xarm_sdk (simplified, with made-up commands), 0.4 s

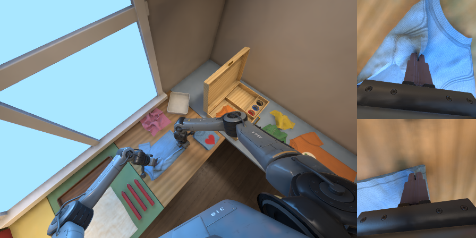R 355 -135 34, -17 -6 -98, -93 -33 18, 3. L 325 113 43, -21 -21 -95, 54 79 -29, 3. Base. Head -25 67. Camera 213 -24 951, 36 -17 -92, -42 -91 0
right.set_servo_cartesian([355.3, -134.7, 34.3, 169.8, -0.2, -70.4])
right.set_gripper_position(23)
left.set_servo_cartesian([324.9, 112.6, 43.4, -163.0, -3.2, 145.0])
left.set_gripper_position(24)
base.move(0.0, 0.0, 0.0)
head.move(-24.6, 66.6)

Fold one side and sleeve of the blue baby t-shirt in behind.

right.set_servo_cartesian([358.5, -134.1, 28.2, 168.2, 0.1, -70.4])
right.set_gripper_position(0)
left.set_servo_cartesian([330.4, 114.6, 33.0, -160.8, -3.3, 144.1])
left.set_gripper_position(28)
base.move(-0.1, -0.1, 0.0)
